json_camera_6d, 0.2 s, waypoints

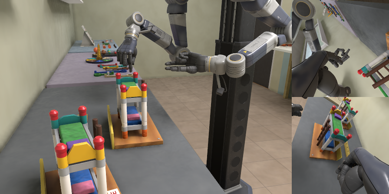R -69 -125 1141, 1 95 31, -31 30 -90, 0, tips 21 44 80, 17 48 125, 6 43 74, -10 40 66, -22 39 59. L 98 -115 986, -98 7 -16, 17 26 -95, 64, tips 15 -7 124, 24 -86 126, 6 -86 126, -10 -40 66, -21 -39 59. Base. Camera 426, -1 -95 -32
{"right": {"position": [-0.069, -0.125, 1.141], "rotation": [0.952, 0.086, -0.293, -0.305, 0.298, -0.905], "gripper": 0.000, "thumb": [0.021, 0.044, 0.080], "index": [0.017, 0.048, 0.125], "middle": [0.006, 0.043, 0.074], "ring": [-0.010, 0.040, 0.066], "little": [-0.022, 0.039, 0.059]}, "left": {"position": [0.098, -0.115, 0.986], "rotation": [0.020, 0.964, 0.266, 0.174, 0.259, -0.950], "gripper": 0.064, "thumb": [0.015, -0.007, 0.124], "index": [0.024, -0.086, 0.126], "middle": [0.006, -0.086, 0.126], "ring": [-0.010, -0.040, 0.066], "little": [-0.021, -0.039, 0.059]}, "base": [0.000, 0.000, 0.000]}

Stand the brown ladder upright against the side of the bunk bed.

{"right": {"position": [-0.070, -0.124, 1.141], "rotation": [0.952, 0.085, -0.293, -0.305, 0.299, -0.904], "gripper": 0.000, "thumb": [0.022, 0.044, 0.080], "index": [0.017, 0.048, 0.125], "middle": [0.006, 0.044, 0.075], "ring": [-0.010, 0.040, 0.067], "little": [-0.022, 0.039, 0.059]}, "left": {"position": [0.102, -0.118, 0.987], "rotation": [0.023, 0.962, 0.271, 0.177, 0.263, -0.948], "gripper": 0.064, "thumb": [0.015, -0.007, 0.124], "index": [0.024, -0.086, 0.126], "middle": [0.006, -0.086, 0.126], "ring": [-0.010, -0.040, 0.066], "little": [-0.022, -0.039, 0.059]}, "base": [0.000, 0.000, 0.000]}
